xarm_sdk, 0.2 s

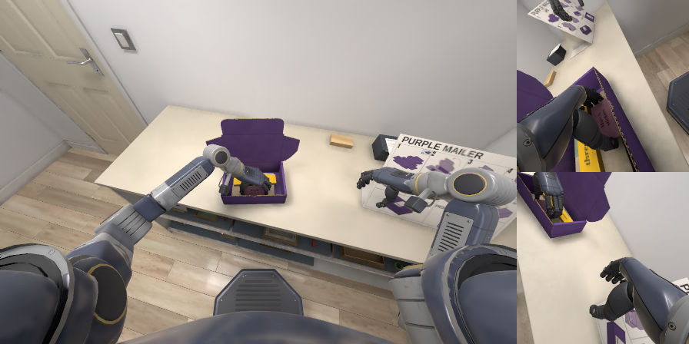R 371 -358 164, 0 0 -100, 91 42 0, 60, tips 15 10 125, 21 85 126, 4 84 125, -12 85 122, -27 87 110. L 450 16 40, 0 0 -100, -3 100 0, 80, tips 15 0 125, 21 -95 126, 4 -95 125, -12 -95 121, -28 -93 108. Base. Head 0 54. Camera 106 -1 651, 59 0 -81, 0 -100 0
right.set_servo_cartesian([370.8, -357.6, 164.3, 180.0, 0.3, 115.1])
right.set_gripper_position(528)
right.move_thumb(15.0, 9.7, 124.5)
right.move_index(21.1, 84.5, 125.6)
right.move_middle(3.9, 84.3, 125.2)
right.move_ring(-12.4, 85.3, 121.6)
right.move_little(-27.5, 86.6, 109.6)
left.set_servo_cartesian([449.7, 16.3, 40.2, 180.0, -0.2, -178.6])
left.set_gripper_position(707)
left.move_thumb(15.5, -0.1, 124.7)
left.move_index(20.8, -94.7, 125.8)
left.move_middle(3.9, -95.2, 125.4)
left.move_ring(-11.7, -95.1, 121.4)
left.move_little(-28.0, -93.1, 107.8)
base.move(0.0, 0.0, 0.0)
head.move(0.0, 53.9)

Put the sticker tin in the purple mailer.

right.set_servo_cartesian([370.7, -357.6, 164.3, 180.0, 0.3, 115.1])
right.set_gripper_position(530)
right.move_thumb(15.1, 9.4, 124.5)
right.move_index(21.1, 84.7, 125.6)
right.move_middle(3.9, 85.0, 125.4)
right.move_ring(-12.4, 86.0, 121.7)
right.move_little(-27.5, 86.4, 109.6)
left.set_servo_cartesian([448.7, 16.2, 36.6, 180.0, -0.1, -178.6])
left.set_gripper_position(639)
left.move_thumb(15.5, -2.1, 124.7)
left.move_index(20.8, -93.7, 125.8)
left.move_middle(3.9, -94.7, 125.4)
left.move_little(-28.1, -93.2, 107.8)
base.move(0.0, 0.3, 0.0)
head.move(0.1, 53.8)
